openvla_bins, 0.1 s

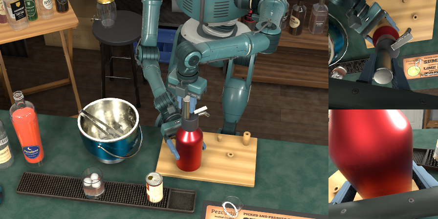R 88 140 1837, 42 79 -44, -90 31 -30, 90. L 71 -10 1696, 1 71 70, 85 36 -38, 28. Base. Camera 1467, -1 -72 -70

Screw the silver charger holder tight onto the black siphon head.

128 128 128 128 128 128 195 128 128 128 128 133 133 3 128 128 128
